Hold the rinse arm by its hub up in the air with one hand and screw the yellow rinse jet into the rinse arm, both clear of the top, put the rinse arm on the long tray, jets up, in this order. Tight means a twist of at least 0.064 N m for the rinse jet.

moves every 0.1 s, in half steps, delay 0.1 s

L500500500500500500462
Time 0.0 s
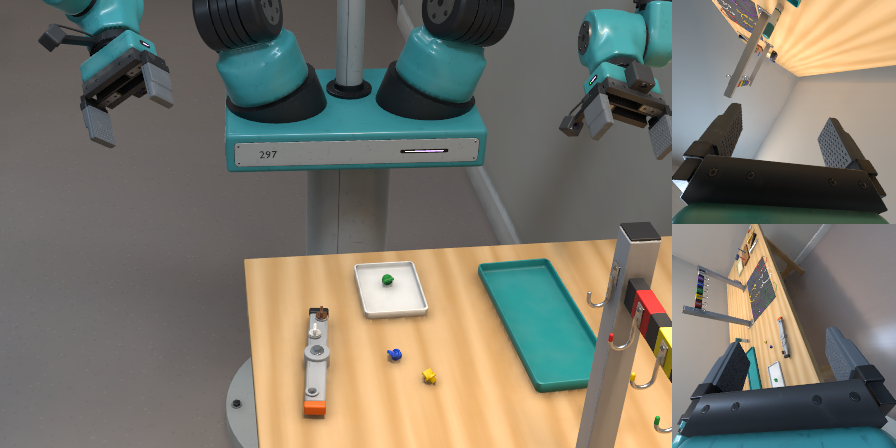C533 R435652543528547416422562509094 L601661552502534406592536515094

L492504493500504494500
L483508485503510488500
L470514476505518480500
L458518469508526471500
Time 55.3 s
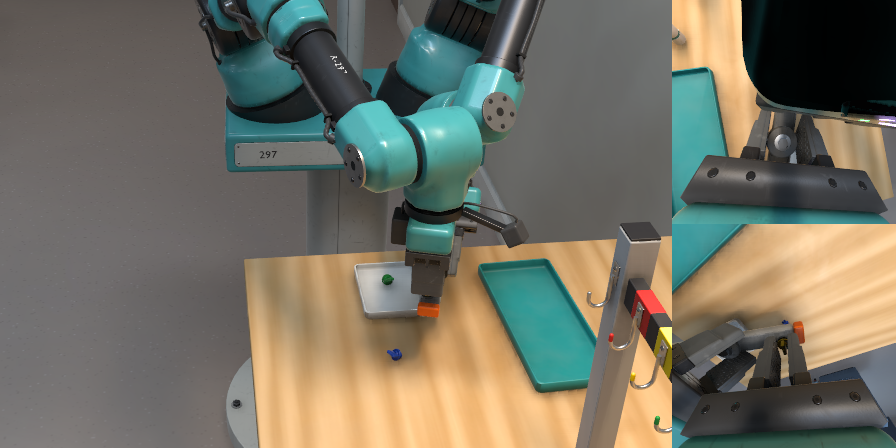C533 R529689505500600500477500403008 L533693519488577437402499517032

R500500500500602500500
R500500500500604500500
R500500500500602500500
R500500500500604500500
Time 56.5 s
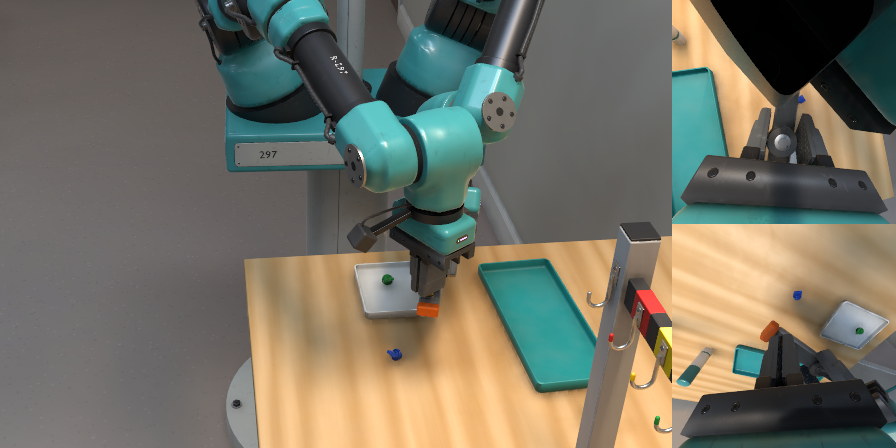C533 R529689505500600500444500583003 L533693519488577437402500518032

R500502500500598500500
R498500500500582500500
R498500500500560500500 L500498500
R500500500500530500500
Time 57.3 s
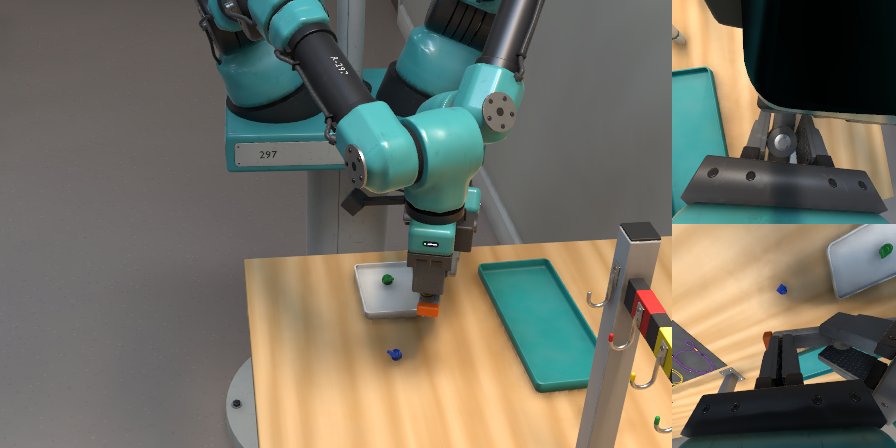C533 R529689505500600500515500599003 L533693519488577437402500518032

R500500500500452500500
R500500500500416500500
R500500500500398500500
R500500500500396500500
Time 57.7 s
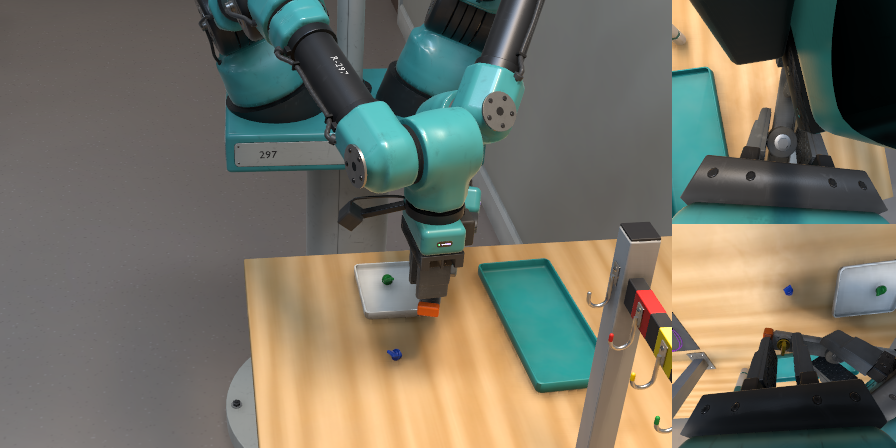C533 R529689505500600500471500596022 L533693519488577437402499517032

R500500500500396500500
R500500500500396498500
R500500500500396498500
R500500500500396500500
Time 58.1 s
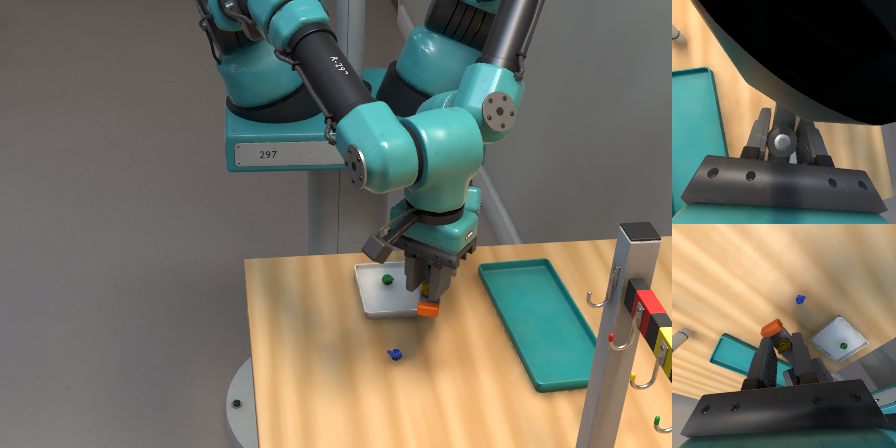C533 R529689505500600500412500547022 L533693519488577437402499517032

R500500500500396500500
R500500500500396500500
R500500500500396500500
R500500500500398500500
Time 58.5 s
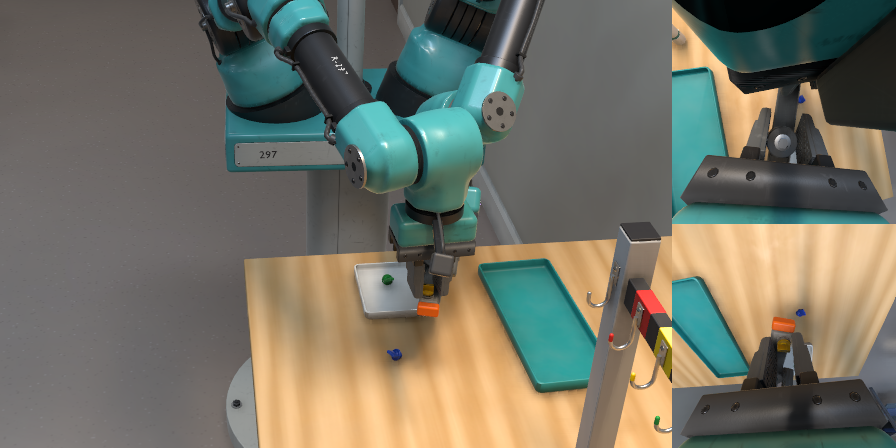C533 R529689505500600500404500472022 L533693519488577437402499517032

R500500500500396498500
R500500500500396498500
R500500500500402500500
R500500500500416500500
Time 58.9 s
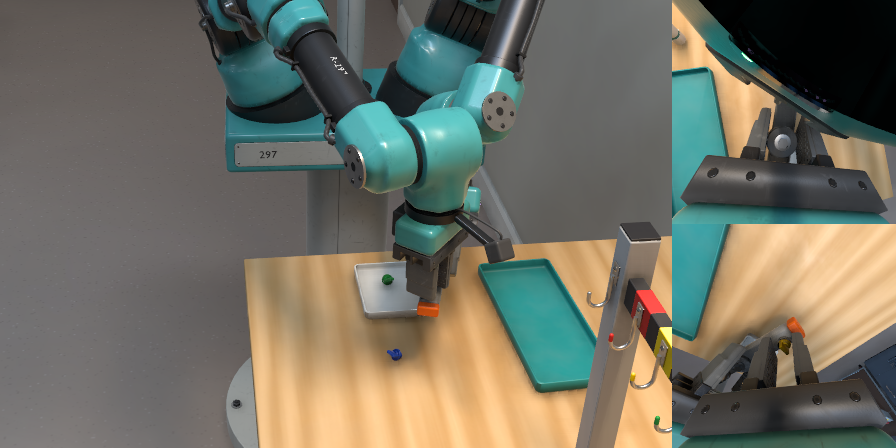C533 R529689505500600500451500413022 L533693519488577437402499517032

R500500500500440500500
R500500500500470500500
R500500500
hold
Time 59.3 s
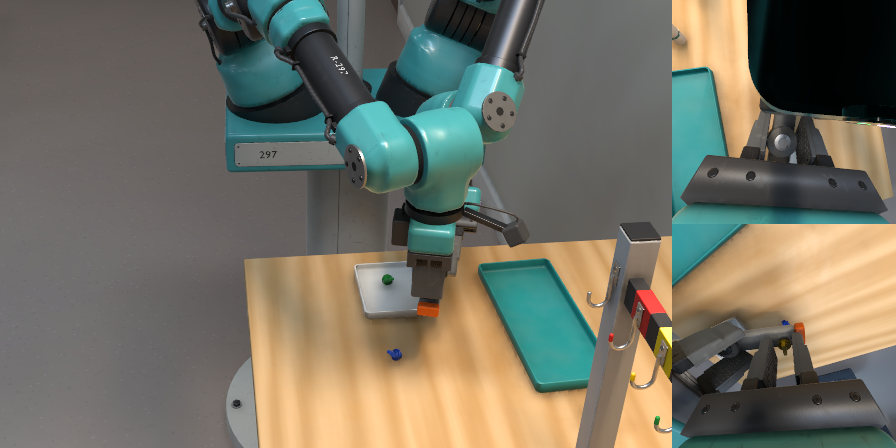C533 R529689505500600500486500401022 L533693519488577437402499517032

hold
R500500500500504500478
R500500500500514500500
R500500500500550500500
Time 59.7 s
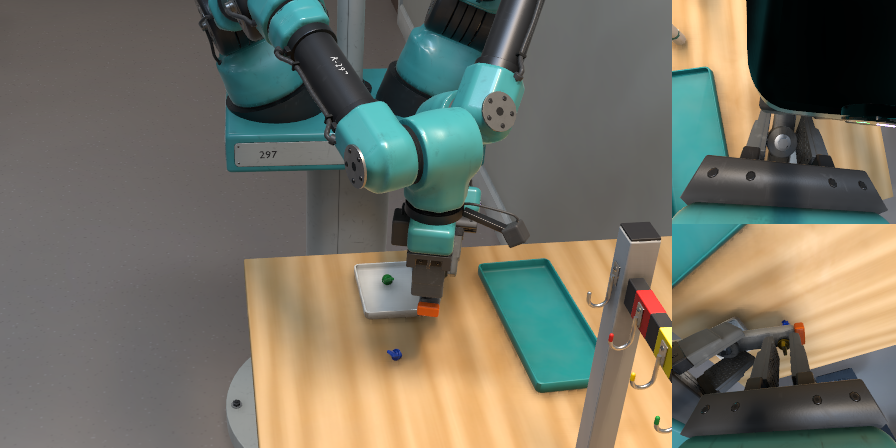C533 R529689505500600500483500401012 L533693519488577437402499517032

R500500500500584500500
R500500500500600500500
R500500500500604500500
R500500500500604502500
